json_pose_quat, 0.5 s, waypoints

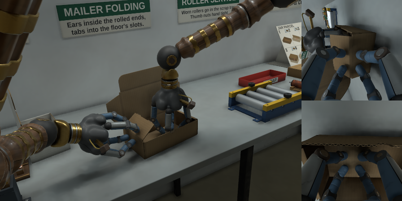R 611 -59 822, 4 1 -100, 59 80 3, 34, tips 0 -27 179, 28 6 179, 0 26 179, -26 0 179. L 593 117 873, 12 -92 -38, -74 17 -65, 41, tips 0 28 179, 33 -1 181, 0 -32 180, -28 0 179. Base. Camera -94 362 1283, 83 -41 -38, -47 -88 -8
{"right": {"position": [0.611, -0.059, 0.822], "rotation": [0.018, 0.313, 0.950, 0.009], "gripper": 0.034, "thumb": [0.000, -0.027, 0.179], "index": [0.028, 0.006, 0.179], "middle": [0.000, 0.026, 0.179], "ring": [-0.026, 0.000, 0.179]}, "left": {"position": [0.593, 0.117, 0.873], "rotation": [0.180, 0.366, -0.745, 0.528], "gripper": 0.041, "thumb": [0.000, 0.028, 0.179], "index": [0.033, -0.001, 0.181], "middle": [0.000, -0.032, 0.180], "ring": [-0.028, 0.000, 0.179]}, "base": [0.000, 0.000, 0.000]}

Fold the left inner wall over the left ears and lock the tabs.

{"right": {"position": [0.610, -0.061, 0.809], "rotation": [0.024, 0.311, 0.950, 0.011], "gripper": 0.037, "thumb": [0.000, -0.031, 0.181], "index": [0.038, -0.006, 0.184], "ring": [-0.027, 0.000, 0.179]}, "left": {"position": [0.594, 0.112, 0.868], "rotation": [0.175, 0.370, -0.754, 0.514], "gripper": 0.046, "thumb": [0.000, 0.032, 0.179], "index": [0.034, 0.002, 0.179], "middle": [0.000, -0.033, 0.179], "ring": [-0.032, 0.000, 0.179]}}
